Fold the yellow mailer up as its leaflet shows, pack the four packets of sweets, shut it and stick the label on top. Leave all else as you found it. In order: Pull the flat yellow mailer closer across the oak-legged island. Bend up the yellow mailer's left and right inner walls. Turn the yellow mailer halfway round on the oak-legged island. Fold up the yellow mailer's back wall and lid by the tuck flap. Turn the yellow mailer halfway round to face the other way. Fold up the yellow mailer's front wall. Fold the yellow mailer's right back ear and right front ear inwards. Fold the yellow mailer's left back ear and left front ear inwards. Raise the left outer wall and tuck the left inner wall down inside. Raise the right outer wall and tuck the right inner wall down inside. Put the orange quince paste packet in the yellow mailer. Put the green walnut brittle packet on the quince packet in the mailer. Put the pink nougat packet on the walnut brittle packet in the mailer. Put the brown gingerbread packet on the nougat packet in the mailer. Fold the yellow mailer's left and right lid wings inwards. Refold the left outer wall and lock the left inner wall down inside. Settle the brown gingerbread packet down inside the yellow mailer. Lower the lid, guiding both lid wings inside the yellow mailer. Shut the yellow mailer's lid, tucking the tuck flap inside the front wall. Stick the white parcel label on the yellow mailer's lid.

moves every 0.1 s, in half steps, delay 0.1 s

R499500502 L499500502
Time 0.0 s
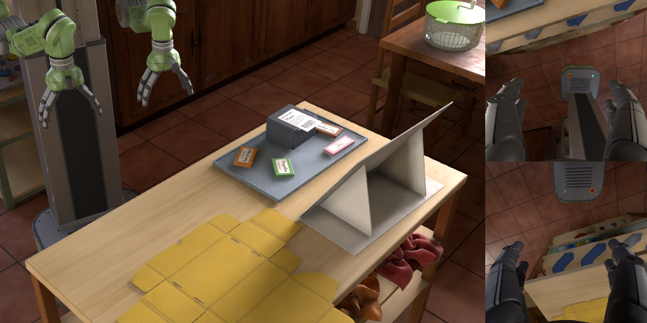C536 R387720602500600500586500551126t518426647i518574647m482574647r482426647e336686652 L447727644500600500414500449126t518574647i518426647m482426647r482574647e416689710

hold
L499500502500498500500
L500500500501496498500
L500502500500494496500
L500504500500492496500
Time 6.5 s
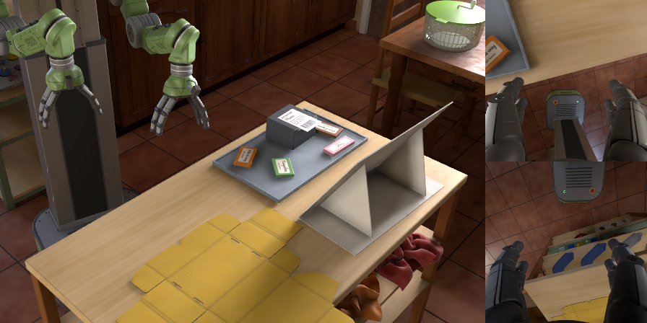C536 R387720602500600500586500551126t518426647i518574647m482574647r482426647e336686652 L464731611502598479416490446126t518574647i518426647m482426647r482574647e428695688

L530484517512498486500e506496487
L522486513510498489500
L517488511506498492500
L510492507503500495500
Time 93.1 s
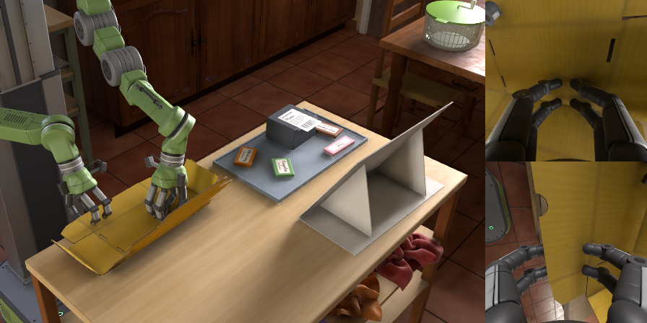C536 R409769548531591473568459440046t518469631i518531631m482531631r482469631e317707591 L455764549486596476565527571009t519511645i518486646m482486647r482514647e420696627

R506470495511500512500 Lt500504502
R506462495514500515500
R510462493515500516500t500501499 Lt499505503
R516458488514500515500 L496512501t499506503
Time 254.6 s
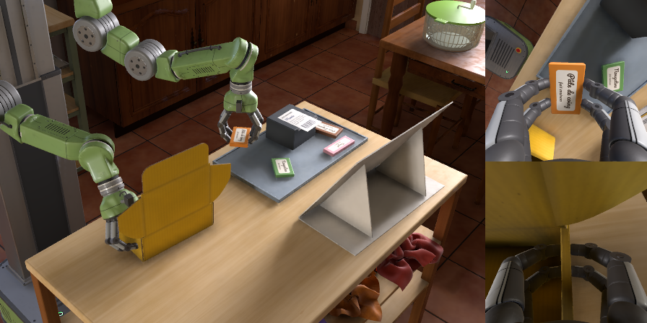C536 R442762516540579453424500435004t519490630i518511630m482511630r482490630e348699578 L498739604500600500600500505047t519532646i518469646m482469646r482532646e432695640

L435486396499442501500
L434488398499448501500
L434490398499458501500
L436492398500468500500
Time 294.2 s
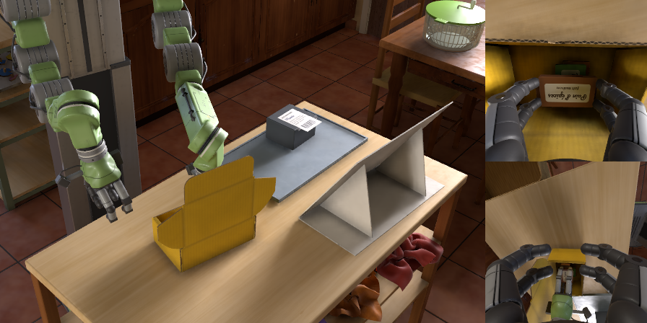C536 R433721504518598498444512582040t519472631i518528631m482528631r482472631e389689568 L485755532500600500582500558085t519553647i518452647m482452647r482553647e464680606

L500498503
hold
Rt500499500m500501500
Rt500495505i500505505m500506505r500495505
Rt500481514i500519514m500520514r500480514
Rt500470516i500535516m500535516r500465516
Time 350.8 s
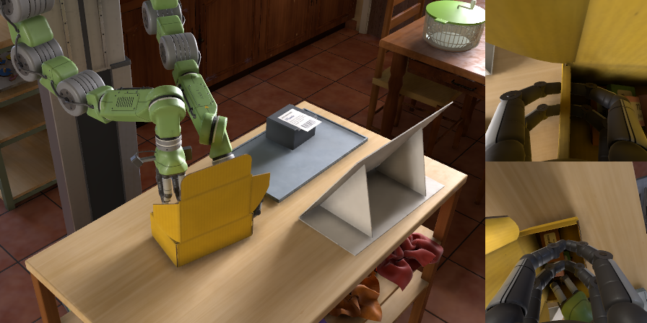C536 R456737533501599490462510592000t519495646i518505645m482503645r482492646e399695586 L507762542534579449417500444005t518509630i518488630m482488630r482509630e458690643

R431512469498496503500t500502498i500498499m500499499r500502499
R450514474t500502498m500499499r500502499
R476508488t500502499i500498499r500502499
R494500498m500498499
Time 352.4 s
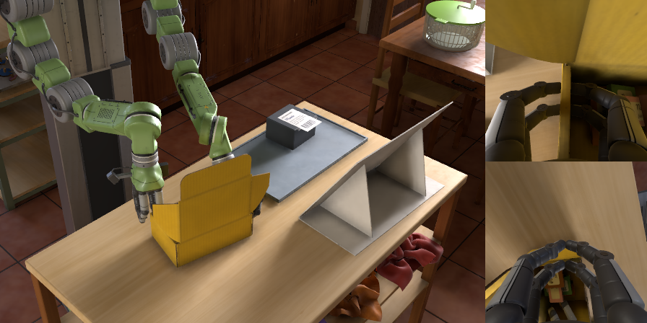C536 R448745528500599489460510591000t519493646i518506646m482504645r482491646e393700587 L507762542534579449417500444005t518509630i518488630m482488630r482509630e458690642

R498516503r500503499
R496518502
R496522502
hold
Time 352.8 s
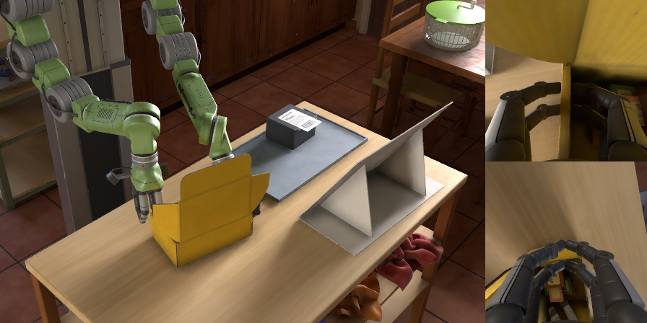C536 R448745528502599489460511591000t519493646i518506646m482504644r482491645e393700587 L507762542534579449417500444005t518509630i518488630m482488630r482509630e458690642

Rm500498500
hold
hold
hold
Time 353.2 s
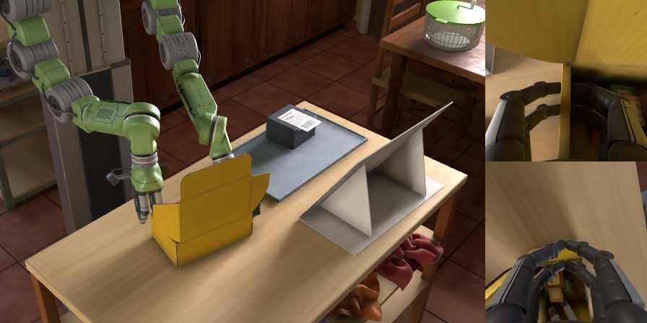C536 R448746528502599489460511591000t519493646i518506646m482504644r482491645e393700587 L507762542534579449417500444005t518509630i518488630m482488630r482509630e458690642

R496508502
R496496502 Lt500492495i500516491m500513493r500484489
R496484502 Lt500488492i500521486m500519488r500479484
R498476503r500503499 Lt500491494i500516490m500515492r500483489
R499480504 Lt500497498i500506497m500505498r500494497
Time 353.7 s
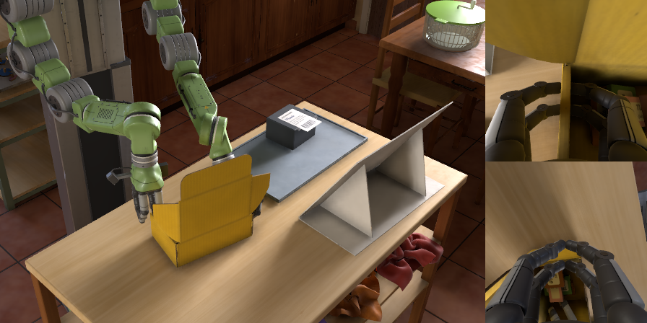C536 R448743528500599490460510591000t519493646i518506646m482505645r482491646e393699587 L507762542534579449417500444005t518509630i518489630m482488630r482509630e458690643

Lt500501500i500499500m500499500r500501500
Lt500502500
Lt500502500i500498500m500498500r500502500
Lt500502500i500498500m500498500r500502500
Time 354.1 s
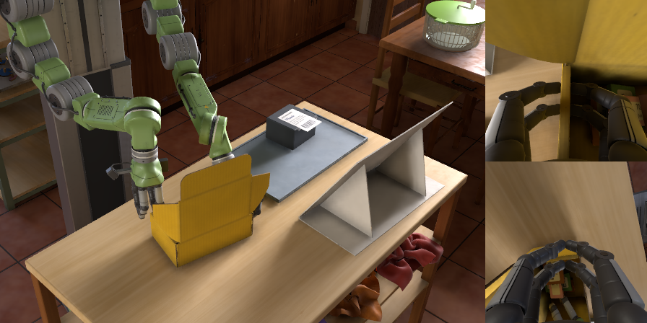C536 R448742528500599490460510591000t519493646i518506646m482505645r482491646e394698587 L507762542534579449417500444008t518511630i518487631m482486631r482510631e458690643

Lt500506500i500494500m500494500r500507500
Lt500510501i500491500m500491500r500513500
Li500493500m500493500
Rm500497499r500503499 Lt500505500m500497500r500507500
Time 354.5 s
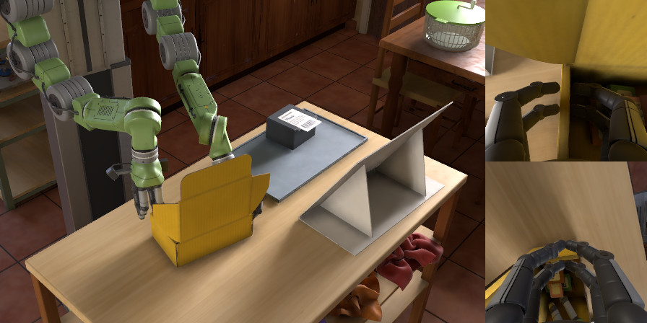C536 R448742528500599490460509591000t519493646i518506646m482505645r482491646e394698587 L507762542534579449417500444023t518519631i518480631m482480631r482519631e458690643

Lr500502500
hold
R496496499501502498500i500498499 L499498502t500501500i500499500m500499500r500501500
R487476494505510496500t500498499i500502500m500502500r500500499 L494486508
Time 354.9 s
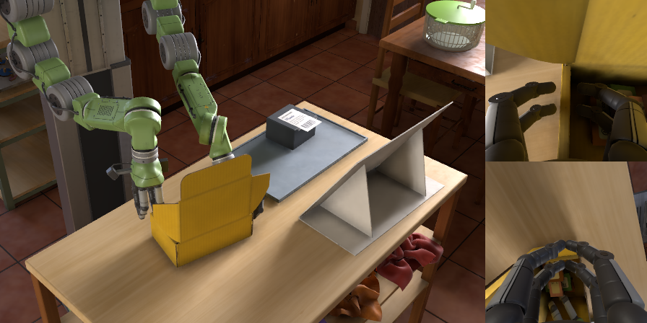C536 R448742528500599490461509592000t519493646i518506646m482504645r482491646e394698587 L507762542534579449417500444028t518522630i518478631m482478631r482523631e458690643

R478452487509518491500t500496500i500505501m500505501r500498500 L490474515502500501500
R475440483511522491500t500488500i500513501m500514501r500491501 L490470518
R477440484513524492500t500484501i500517501m500518501r500485501 L490470518502502501500
R490440486512528494500t500482501i500519501m500520501r500482501 L490470518503502502500
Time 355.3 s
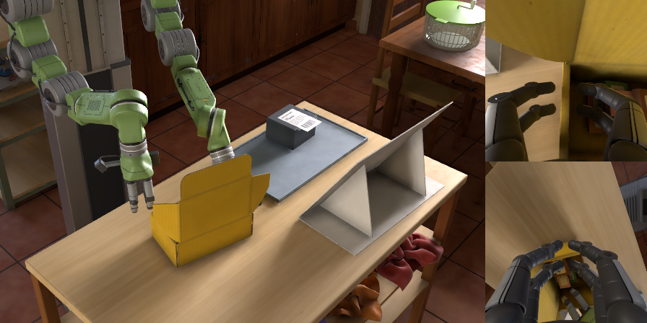C536 R443729525506600498478503598025t519479647i518520647m482519647r482481647e392691583 L505755545533580450416500445029t518522630i518477631m482477631r482523631e456688646

R502440490511532495500t500488500i500513500 L491470516505500503500
R510438492511536498500t500494500m500507500r500493500 L491472516505500503500
R515438493510536500500t500499500 L490470518505500503500
R521446488507536497500 L489470516507500505500
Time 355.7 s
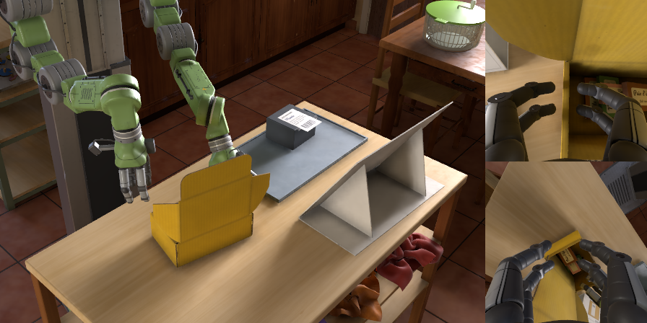C536 R446718523508600503501497600043t519470647i518529647m482528647r482471647e394679578 L503750548531582452417500445029t518522630i518477631m482477631r482523631e455685649

R530458482502536497500i500499500 L489470516508500506500
R538472473498536496500i500499500 L489470516508500506500
R547482467493534495500t500501500m500499500r500501500 L490472518508500506500
R550488464491534496500i500499500 L490472518510500507500
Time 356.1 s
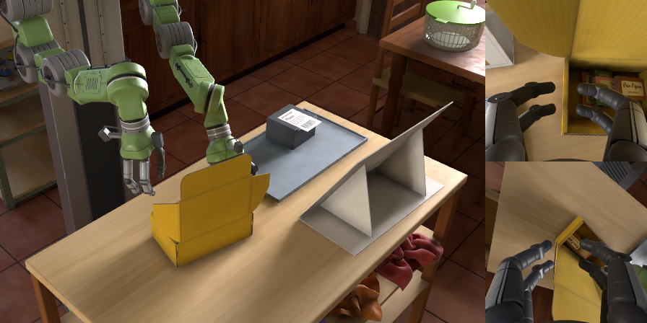C536 R455711516511599499530497595041t519471647i518529647m482528647r482472647e400673573 L500743552527586457416499445029t518522630i518477631m482477631r482523631e454686651

R546490469491532496500 L489472516508500506500
R528492481492520497500 L493480510506500502500
hold
L498498503502500501500
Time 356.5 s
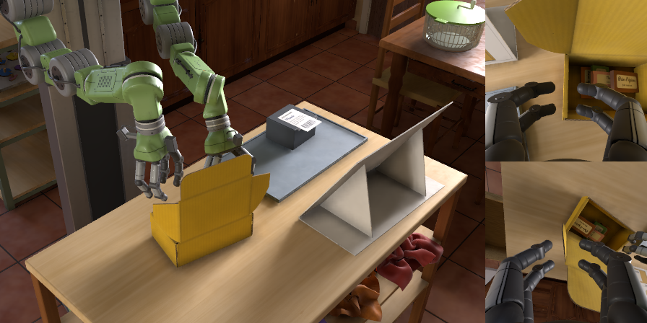C536 R460710512512599495542500591040t519472647i518528647m482528647r482472647e404671571 L499741554526588461417500445029t518522630i518477631m482477631r482523631e454686651

R498500503498500499500
hold
R501500508500502500500t500503500i500497500m500497500r500503500 L500500500i500501499
R509498533500514500500t500509500i500492500m500491500r500509500 L502508497498500499500m500501500r500499500
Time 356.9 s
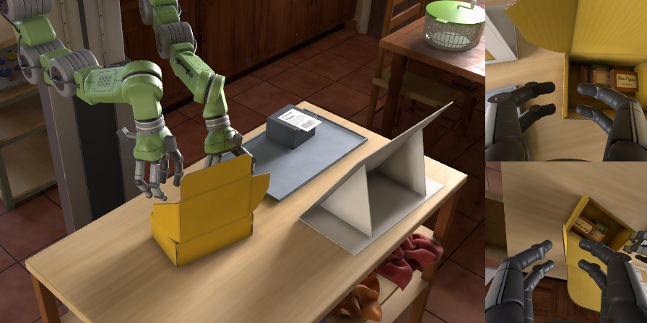C536 R460710512512599494542500591039t519472647i518528647m482527647r482473647e404672571 L499741554526588461416500445029t518522630i518477631m482477631r482523631e455686651

R516498560498528499500t500505500i500495500m500495500r500505500 L503514495497500498500i500501500
R521506568497534500500t500506500i500495500m500495500r500505500 L503516495495500497500
R523516558497536500500t500505500i500495500m500494500r500505500 L503516495495500497500t500499500r500499500
R525538530497536500500t500505500i500495500r500505500 L505516493
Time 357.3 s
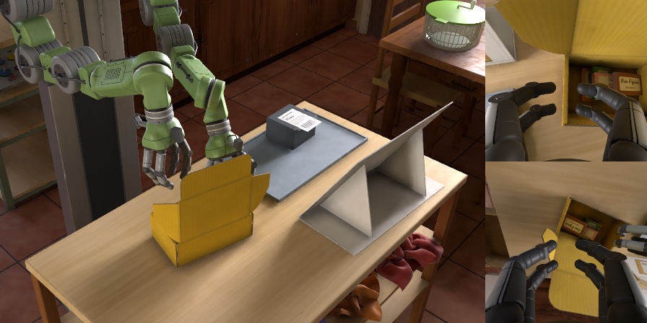C536 R465712525510599489562502578024t519481647i518521647m482520647r482480647e403674580 L500744552527587459417500445029t518522630i518478631m482478631r482523631e455688650

R527558504494532501500t500505500i500495500m500494500r500505500 L506518492497500498500t500500501
R527570490494530501500t500505500i500495500m500494500r500505500 L507518490495500497500t500498499i500504498m500504498r500496498
R524572487493530500500t500505500i500495500m500494500r500505500 L506520492495500497500t500499500i500501500m500501500r500499500
R520572492493526500500t500505500i500495500m500494500r500505500 L503516492
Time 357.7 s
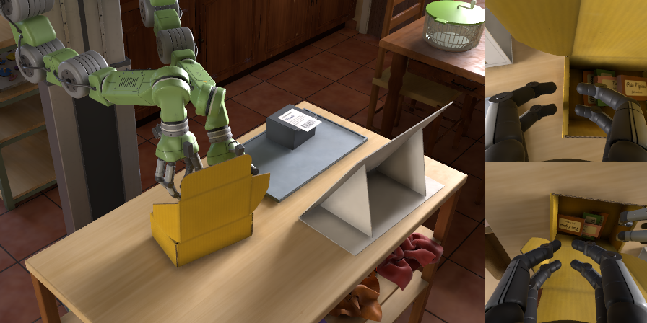C536 R471728523505598483580506559010t519488647i518514647m482512647r482486647e407679581 L502749550529585456417500445025t518521630i518480630m482480630r482520630e455690649

R513572495494518498500t500505500i500495500m500494500r500505500 L503516495497500498500
R507574497496510499500t500505500i500495500m500494500r500505500 L503516495495500497500
R501576498t500505500i500495500m500494500r500506500 L503518495
R500576500t500504500i500495500r500506500 L503516492497500498500
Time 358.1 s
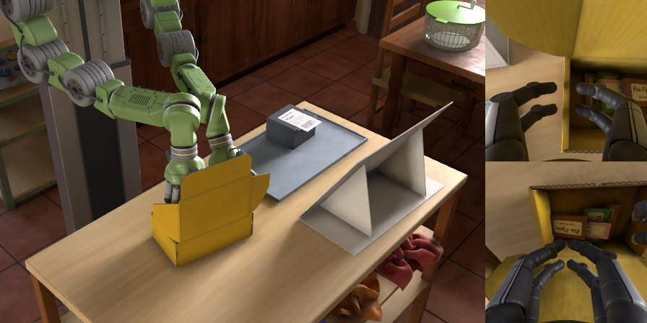C536 R473744522504598481584507553000t519494647i518509647m482506647r482492647e409685581 L503753548530584454417500445026t518521630i518479631m482479631r482521630e455692648

R497572500t500501500i500497500m500498500r500503500 L503516492497500498500t500498500i500503500m500503500r500497500
R497548500t500505498i500493497m500492496r500507497 Lt500496500i500505500m500505500r500495500
R497522500t500509496i500488495m500487494r500512494 L499502502t500496500i500505500m500505500
R499508502i500488495r500512494 Lt500496500i500505500m500505500r500495500
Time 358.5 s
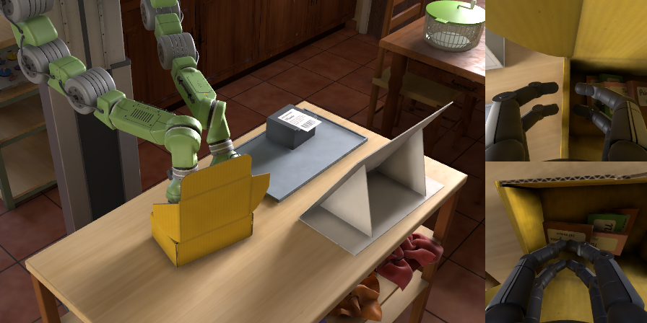C536 R473753522504598480584507554000t519495647i518507647m482505647r482493647e408689581 L504755547531583454417500445019t518518631i518483631m482483631r482517630e456693648

R498508503t500504498i500494497m500494497r500506497 Lt500497500i500505500m500505500r500495500
R499506502 Lt500497500i500505500m500505500r500495500
R497506500i500495497 Lt500497500i500505500m500505500r500495500
Rt500503498i500495498r500505497 Lt500496500i500505500m500505500r500495500
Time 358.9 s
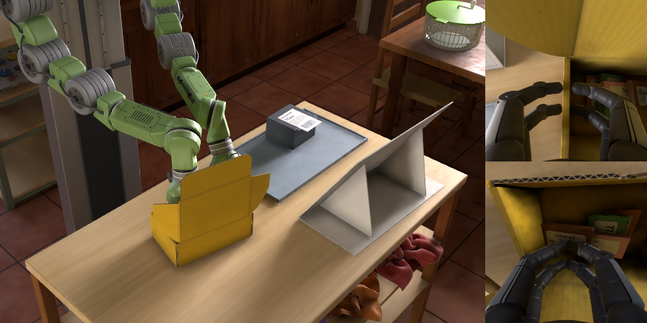C536 R473755522504598480584507554000t519495647i518507646m482505647r482493647e408690581 L504755548531583453417500445009t518513631i518489631m482489631r482512631e456693648

Ri500495498 Lt500496500i500500499m500500499r500501500
Rm500495497 Lt500496500m500499500
Rr500505498 Lt500499498i500505497m500505497r500495497
Lt500497497i500510495m500510495r500491495
Rm500495498 Lt500495496i500513494m500513493r500488494
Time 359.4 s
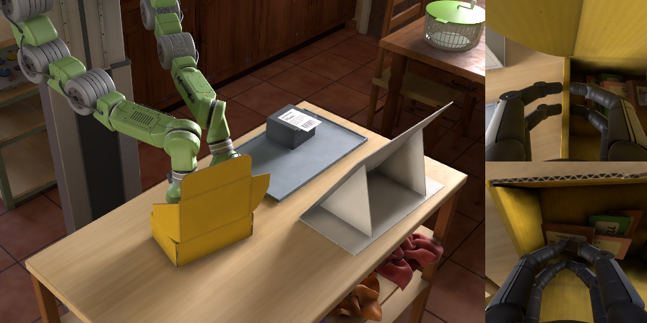C536 R473755522504598480584507554000t519495646i518507646m482505646r482493646e408690581 L504755548531583453417500445007t518511630i518489630m482489631r482512630e456693648

R499500502i500496498 Lm500511494
R499504502 Li500510495
R499508502m500495498 Lm500510495
R499510502t500503499
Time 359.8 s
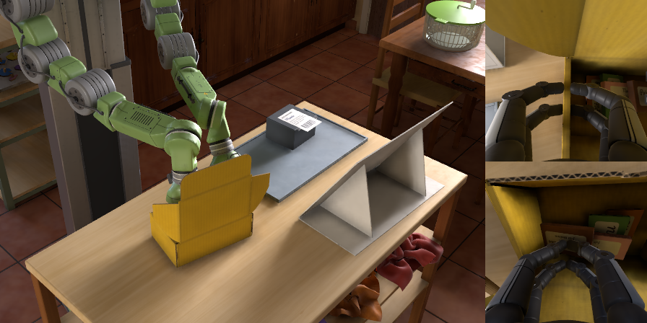C536 R473756522504598480584507554000t519495646i518507646m482505646r482493646e408690581 L504755548531583453417500445005t518511630i518490630m482490630r482511630e456693648

R501508506
R504506508t500503498m500496498
R509506509r500504498
R512504511t500503498i500499500
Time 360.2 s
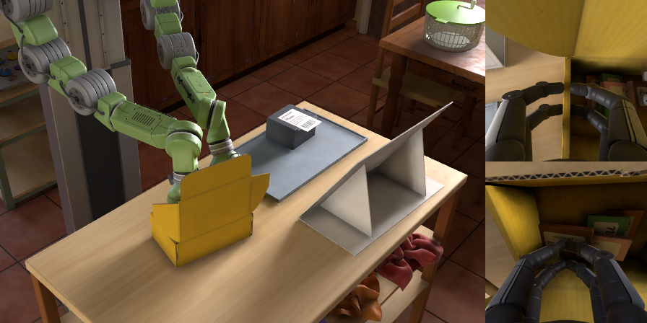C536 R474756523504598480584507554000t519493647i518504644m482505646r482493646e409690581 L504755548531583453417500445005t518511630i518490630m482490630r482511630e456693648

R511502512i500501500
R511502512
R512502511
R512500511
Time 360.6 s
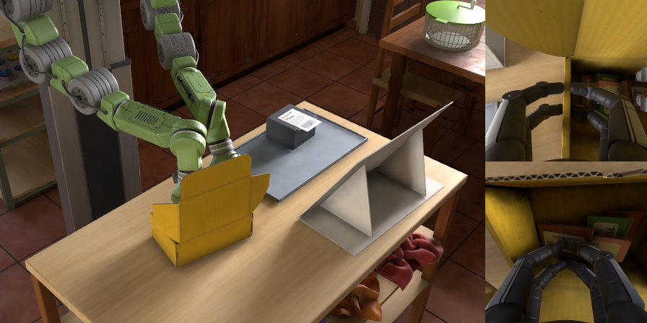C536 R476756525504598480584507554000t519493646i518505644m482505646r482493646e411689581 L504755548531583453417500445005t518511630i518490630m482490630r482511630e456693648

R509500509i500501501
R504500505
Rt500503498
hold
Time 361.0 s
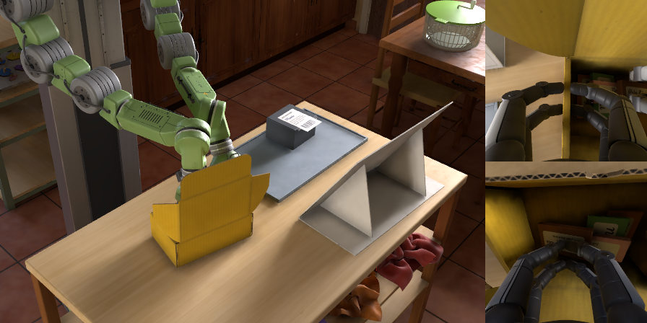C536 R478756526504598480584507554000t519493646i518505644m482505646r482493646e412689582 L504755548531583453417500445005t518511630i518490630m482490630r482511630e456693648

hold
R498496503t500502499 Lt500497498i500505497m500505497r500494497
R496492502 Lt500500501i500501500m500501500r500499500
R497488500 Lt500501500i500499500m500499500r500501500
R498486499 Lt500502500i500499500m500499500r500502500
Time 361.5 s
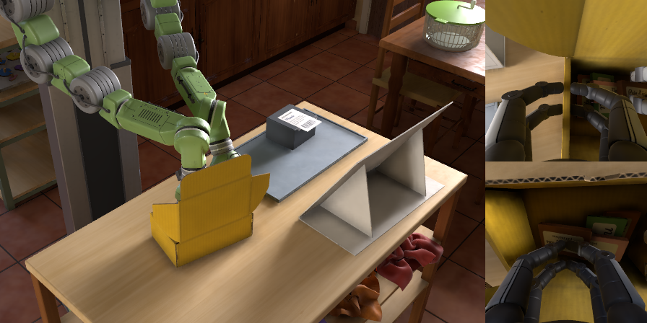C536 R478755526504598480584507554000t519493645i518507645m482505646r482493646e411689582 L504754548531583453417500445007t518512631i518489631m482489631r482512631e456693648

R497486500m500497498r500503498 Lt500502499i500498499m500498499r500502499
R496482499 L499498502t500500499i500501499m500501499r500499499
R494454498t500503499 L495488507t500505500i500494500m500494500r500504500
R491424496r500503499 L492476511502500501500t500510500i500489500m500489500r500510500e498500506
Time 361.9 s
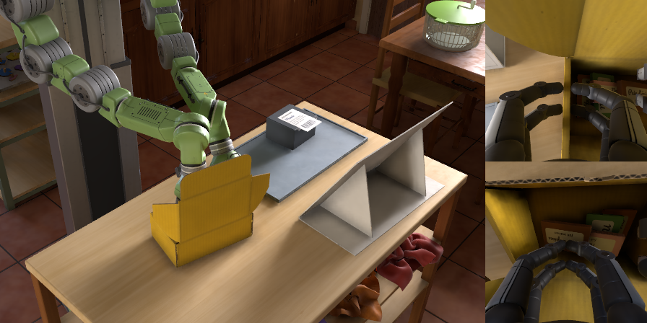C536 R477750525504598480584507554000t519493645i518507645m482505646r482492645e411687582 L504754548531583453417500445011t518514630i518488630m482488630r482514630e455692649

R488408496t500496500i500505500m500504500r500497500 L490470515503500502500t500508500e498506506
R486406500503496500500t500484501i500516501m500516501r500485501 L491470516505500503500t500499500i500498500m500498500r500501500e499508504
R477408501504486501500t500479501i500522501m500524501r500478501 L494472515505500503500t500501500i500497500m500497500r500503500
R468412504507476500500t500481501i500519501m500521501 L497470515505500503500t500508501i500492500m500492500r500507500
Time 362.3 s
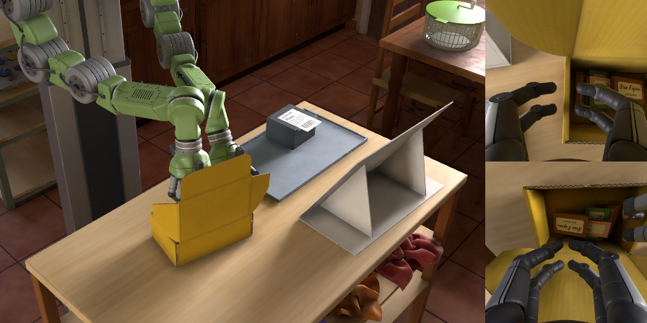C536 R473728525506598482580506559031t519477646i518523646m482522647r482477647e409680582 L502747551529585456416500445026t518521630i518479630m482479631r482521630e455693650

R461414507507470500500t500490500m500512500 L500472517505500503500t500513502i500487502m500487502r500513502e503500500
R458418507507466500500i500504500r500496500 L502472518507500505500e504504498
R460432498507464500500t499500500m500501500r500499500 L502474521507500505500i500494501m500494501r500506501e505502496
R465448483506462502500t500501500i500499500 L503472520507500505500e506500495
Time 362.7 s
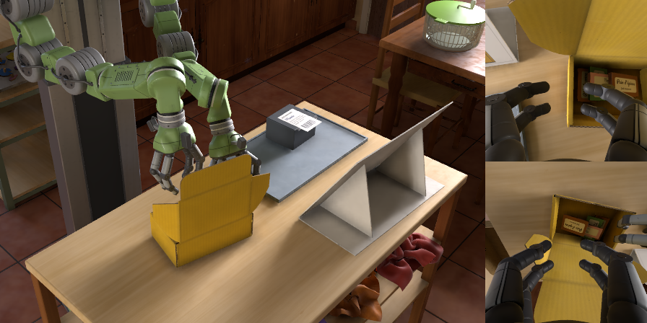C536 R466713525511599488566502576044t519470646i518530646m482530647r482471647e403674581 L502742555526587459416499445049t518533632i518468632m482468632r482532632e455693651

R472474463505462503500t500501500m500499500r500501500 L506474519509500504500
R478490448503462502500 L507474517509500504500
R480498442500462500500i500499500e504492473 L505474518507500505500e507498493
R480498445500464500500t500501500i500499500m500499500r500501500 L505476518507500505500
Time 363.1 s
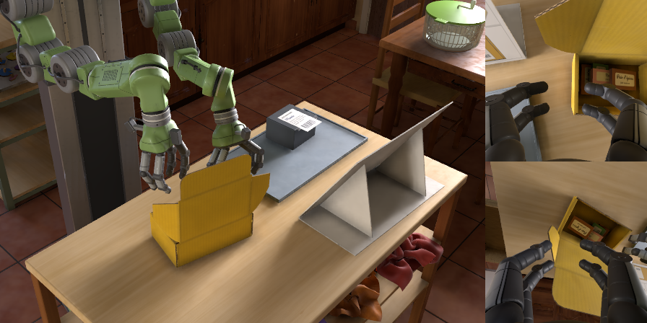C536 R461711514512599494538501592042t519471646i518529646m482529647r482471647e403671574 L504736559523591464416500445050t518533632i518467632m482467632r482533632e456692650

R486498468500478500500 L502482514
R494496491
hold
hold
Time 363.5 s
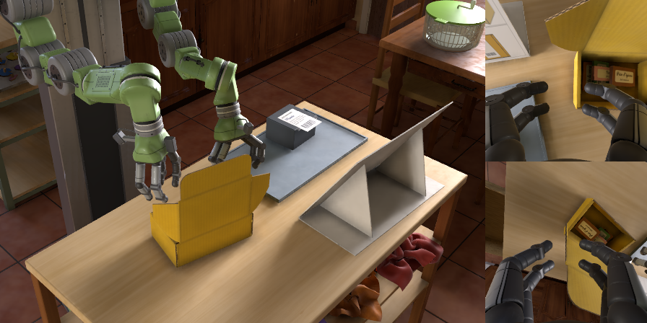C536 R460710511512599495532501595041t519472646i518528646m482528647r482472647e403670570 L504735560522591466416500445050t518533632i518467632m482467632r482533632e456692650

hold
hold
hold
L499502502
